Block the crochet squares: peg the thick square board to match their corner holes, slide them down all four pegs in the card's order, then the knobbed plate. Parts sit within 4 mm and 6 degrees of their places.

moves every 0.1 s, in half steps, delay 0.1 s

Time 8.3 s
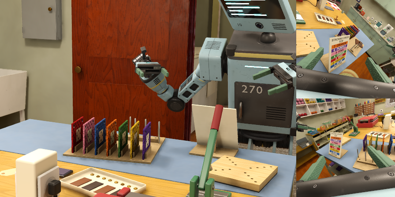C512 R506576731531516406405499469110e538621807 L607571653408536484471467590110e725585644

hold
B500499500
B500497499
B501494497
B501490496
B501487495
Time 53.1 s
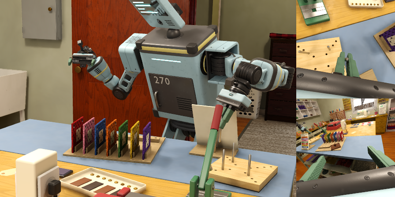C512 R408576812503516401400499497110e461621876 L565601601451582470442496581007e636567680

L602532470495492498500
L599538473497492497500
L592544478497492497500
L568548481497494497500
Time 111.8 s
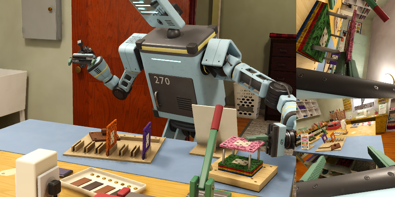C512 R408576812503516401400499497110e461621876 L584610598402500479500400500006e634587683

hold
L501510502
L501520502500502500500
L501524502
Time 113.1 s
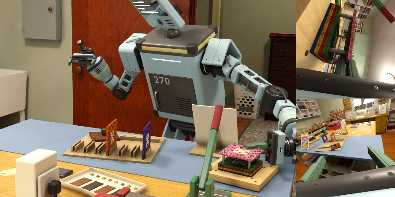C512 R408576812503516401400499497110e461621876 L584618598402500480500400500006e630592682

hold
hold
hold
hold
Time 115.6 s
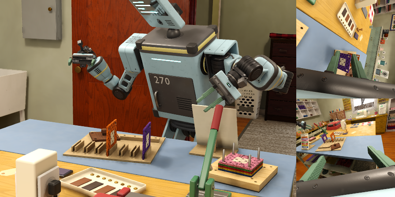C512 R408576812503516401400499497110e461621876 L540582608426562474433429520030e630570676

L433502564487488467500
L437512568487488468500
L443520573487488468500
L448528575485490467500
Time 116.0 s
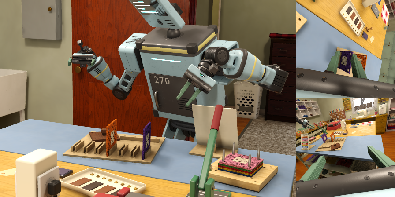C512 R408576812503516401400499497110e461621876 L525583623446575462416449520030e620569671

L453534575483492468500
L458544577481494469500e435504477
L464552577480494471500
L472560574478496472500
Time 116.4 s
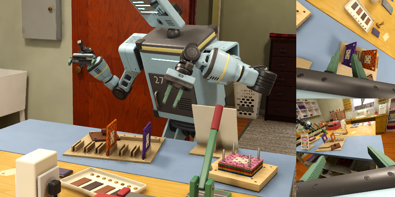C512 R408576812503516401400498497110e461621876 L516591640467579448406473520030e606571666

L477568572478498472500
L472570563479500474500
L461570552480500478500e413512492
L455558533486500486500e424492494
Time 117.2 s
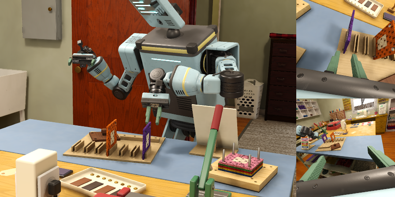C512 R408576812503516401400498497110e461621876 L502613657486572432402500520030e581573664

hold
L498514484
L495528467
L493534455
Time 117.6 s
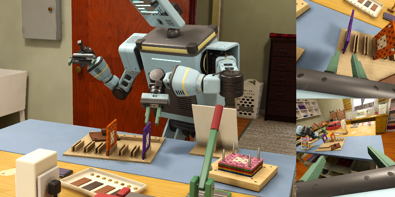C512 R408576812503516401400499497110e461621876 L502615654486572432402500521030e582575664

L492532454
L493530455
L494524464
L495514478
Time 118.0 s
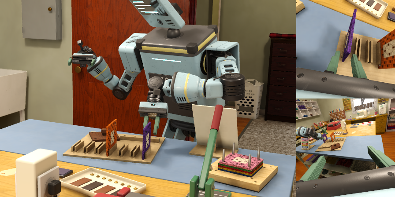C512 R408576812503516401400499497110e461621876 L500622645486572432402500520030e583577664

hold
hold
L501500502500502500470
hold
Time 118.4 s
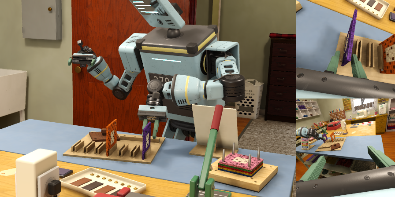C512 R408576812503516401400499497110e461621876 L500623643485572432402500521030e583577664

hold
hold
hold
hold
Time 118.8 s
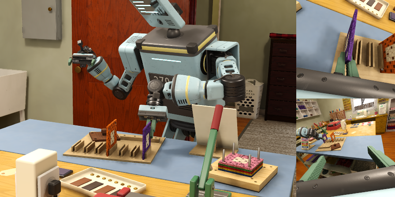C512 R408576812503516401400499497110e461621876 L500623643485572432402500521006e583577664

hold
hold
L498478501
L500452500
L506426498e504460494
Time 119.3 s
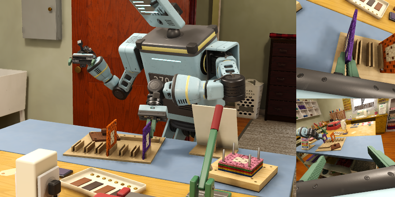C512 R408576812503516401400499497110e461621876 L500620643485572432402500522006e583575664

L511416491501500502500
L518428465508500510500
L523448439517502521500
L523466424520504529500
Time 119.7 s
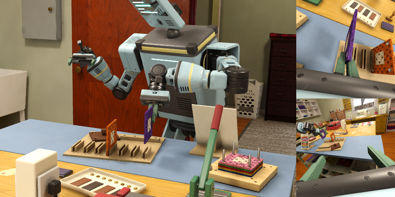C512 R408576812503516401400499497110e460621876 L503604639481574435403494522006e591568663

L522476420521506530500
L521480425521506530500
L525480429521506530500
L531480433519504531500
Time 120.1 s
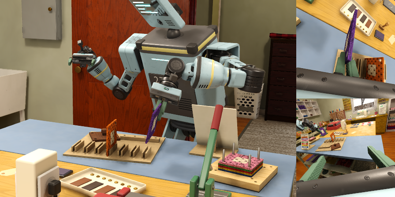C512 R408576812503516401400499497110e460621876 L507599622462577449408470523006e604569665

L537480438519504531500e548496513
L543484446519506531500
L548482453517506532500
L555486459517504532500
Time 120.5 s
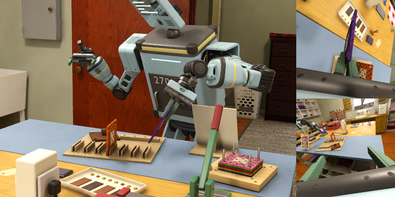C512 R408576812503516401400499497110e460622876 L516595609443572462418446520006e614569668

L561488465517504532500
L569494472516504535500
L574496481514504535500
L581502487514504535500
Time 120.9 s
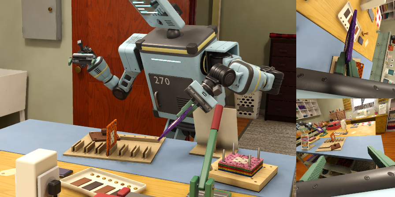C512 R408576812503516401400499497110e460622876 L529592602425560472435426515006e625572673

L583506492512504534500
L585512498512504536500
L587516502510504537500
L588522505509502537500
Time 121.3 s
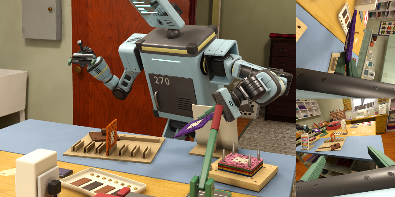C512 R408576812503516401400499497110e460622876 L548594600412542479456411508006e635574680

L588526505509500537500
L586530504509500537500
L585532502506498536500
L582538499505498535500
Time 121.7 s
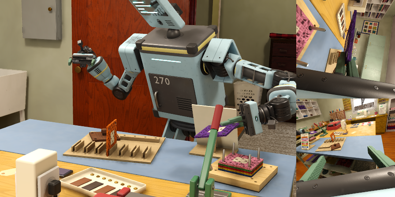C512 R408576812503516401400499497110e460622876 L567600601404518480481402503006e640577685

L579544494504498531500
L565542489502500521500
L544534487501500508500
L520518490501500502500
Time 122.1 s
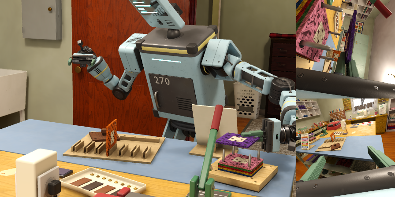C512 R408576812503516401400498497110e460622876 L583609599402500480500400500006e635586683

hold
hold
L500500500
L500502500
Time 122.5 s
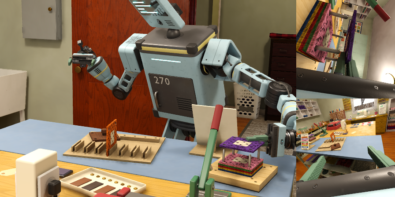C512 R408576812503516401400499497110e460622876 L584611598402500480500400500006e634587683

L500514500
L500526500
L498532501
L498530501
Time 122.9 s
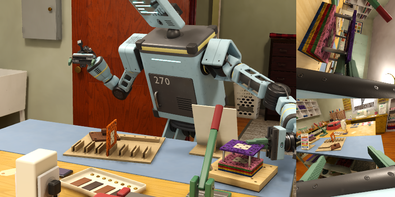C512 R408576812503516401400499497110e460622876 L584615598402500479500400500006e632590682

L500520500
hold
hold
hold
L500500500500500500520
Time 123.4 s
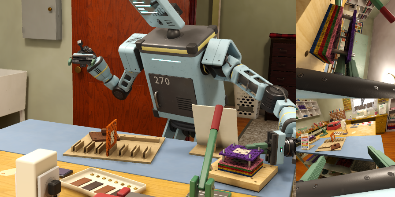C512 R408576812503516401400499497110e460622876 L584618598402500479500400500006e630591682

hold
hold
hold
hold
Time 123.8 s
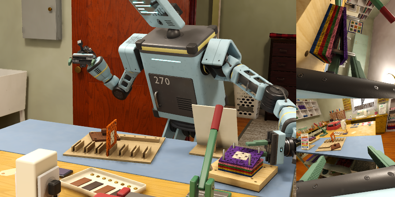C512 R408576812503516401400499497110e460622876 L584618598402500479500400500026e630591682

hold
L515498520
L529494540
L541472553e573438537
L534452551500500500504
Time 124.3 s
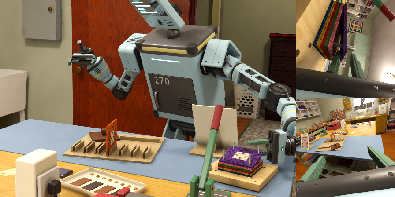C512 R408576812503516401400499497110e460622876 L588617604402500479500400500026e640585687

L494440522496504491500
L446440494493512483500
L416448473491514478500
L406462469490512474500
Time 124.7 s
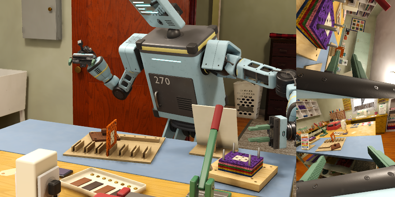C512 R408576812503516401400499497110e460621876 L584604607402508484492400504030e643576688

L400468478488508470500
L398470487487506468500
L397474501487502468500
L396478510487500467500
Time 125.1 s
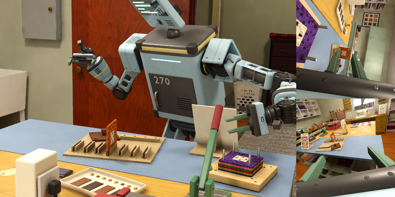C512 R408576812503516401400499497110e460621876 L562597603405528488471405513030e637576682

L399484523487496467500
L402488531487494467500
L404490541486492465500
L407494546486490465500
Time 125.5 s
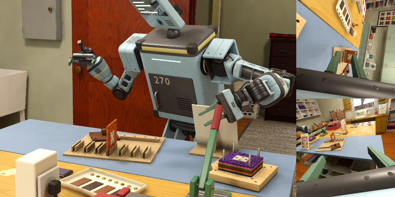C512 R408576812503516401400498497110e460621876 L540594609414548482448417521030e634573679

L411498551487490467500
L415502556487490467500
L418504559487488467500
L420506563485486467500e429496464
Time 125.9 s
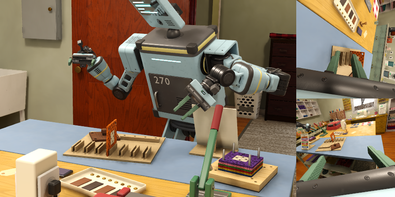C512 R408576812503516401400499497110e460621876 L521593621430565471428435525030e624573673

L422510564485488467500e416496463
L424512567485488469500e402498464
L426516568484488470500e395502469
L429518570482490471500e384498475
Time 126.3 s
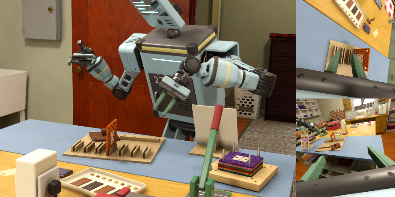C512 R408576812503516401400499497110e461621876 L504596636450575457413456524030e603572665

L430522571484492470500
L431526575482492471500
L433530574480494471500
L432534573478496472500e369496516
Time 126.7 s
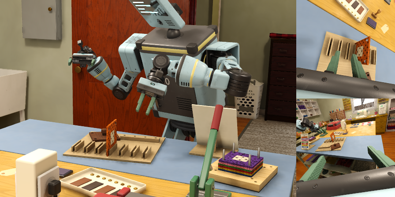C512 R408576812503516401400499497110e460621876 L489601651470577444405479522030e576572664

L428540563480496476500e370476524
L426542551483496479500e380462533
L434538529488498487500e408478533
L447526508493500494500e443498525
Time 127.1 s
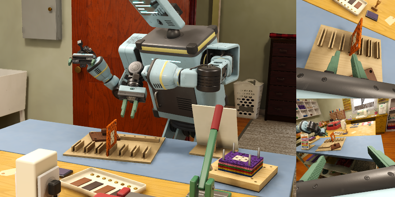C512 R408576812503516401400498497110e461621876 L474609664485572433402499521030e551567670

L474522500e473508513
L491506499
hold
hold
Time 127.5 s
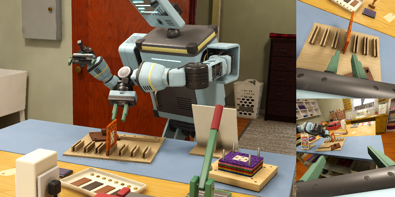C512 R408576812503516401400498497110e461621876 L469613664486572432402500521030e547568672

L498514484
L495528467
L494536457
L490534454
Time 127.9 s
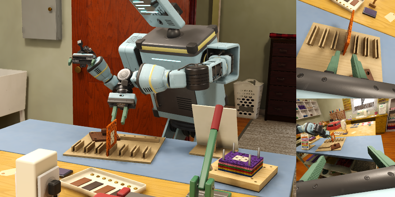C512 R408576812503516401400499497110e461621876 L468616660486572432402500521030e548570672

L491530456
L493524462
L497514477
hold
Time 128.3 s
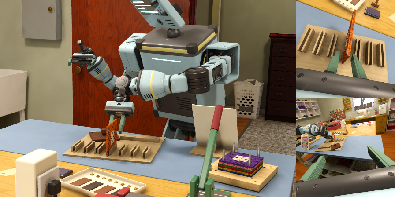C512 R408576812503516401400499497110e461621876 L466622651486572432402500521030e549573672

L500500500
L500500500500500500470
hold
hold
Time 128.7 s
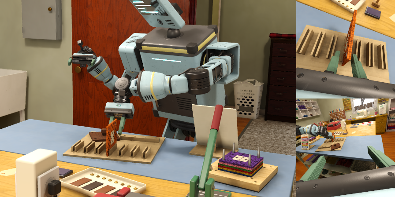C512 R408576812503516401400499497110e461621876 L466623650486572432402500521017e549573672

hold
hold
hold
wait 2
L498476501
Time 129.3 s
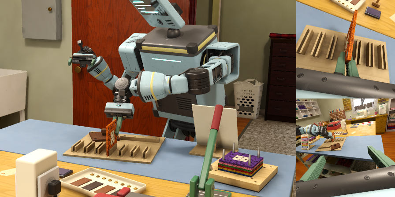C512 R408576812503516401400499497110e461621876 L466623650486572432402500521006e549573672

L500450500
L507424497
L518414491503500503500
L532424468511500511500
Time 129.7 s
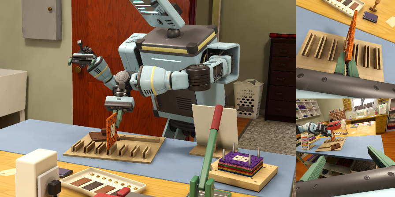C512 R408576812503516401400499497110e461621876 L467611650485572432402500521006e551566670

L547446440520500518500
L557462423524502523500e599488469
L561468422526502526500e606494475
L565472426525502529500e607504483
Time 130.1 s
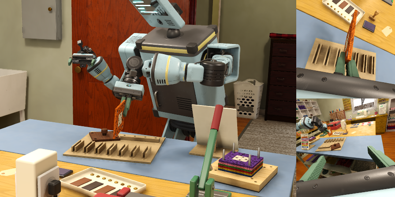C512 R408576812503516401400499497110e460622876 L477600637475578443404484521006e571563664

L567474430523504530500e607510492
L573480434523504530500e605514499
L577482439522504532500e601518505
L583486445520504533500e604518512
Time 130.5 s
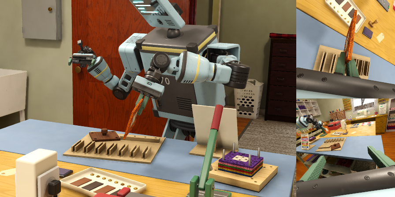C512 R408576812503516401400499497110e461621876 L492594623456579458410460518006e593566663

L586488452518504534500e600516518
L589492458518504534500
L591496463516504535500
L595502468514504535500
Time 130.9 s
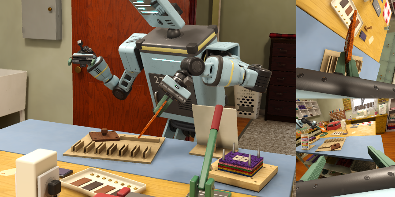C512 R408576812503516401400499497110e461621876 L511591613436570470424436514006e614570668

L597506474512504536500
L599510479512504536500
L600512481510504537500
L600516486509502537500
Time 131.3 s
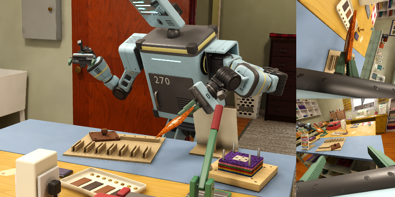C512 R408576812503516401400499497110e461621876 L532593607419553478444418509006e630573677

L599520488509502537500
L599522488509502537500
L600524490507502538500
L598528491505500539500
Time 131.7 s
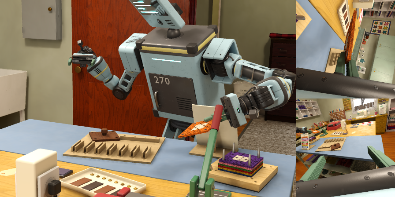C512 R408576812503516401400499497110e461621876 L554597604407531481468405504006e639575684

L597532489502496538500
L596536487503496535500
L591540485503498529500e481540495
L571538484501498519500
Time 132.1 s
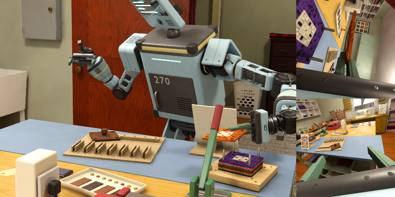C512 R408576812503516401400499497110e460621876 L575605601402506480493400500006e639582685

L546532486500500511500
L520518492
L504508499
L500500500
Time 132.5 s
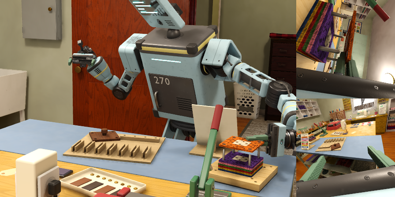C512 R408576812503516401400498497110e460622876 L584611598402499479501400500006e634587683

hold
hold
L499512498500498500500
L499524498
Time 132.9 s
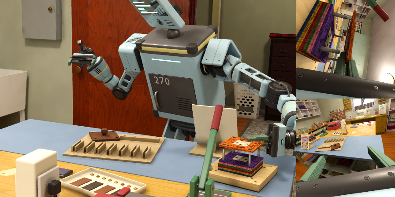C512 R408576812503516401400498497110e460622876 L584611598402500479500400500006e634587683

L500530500500498500500
L500526500
L500516500
hold
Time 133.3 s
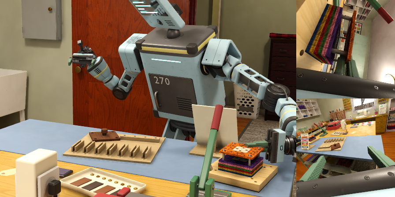C512 R408576812503516401400499497110e460622876 L584617598402500478500400500006e632590682

hold
hold
L500500500500500500516
hold
hold
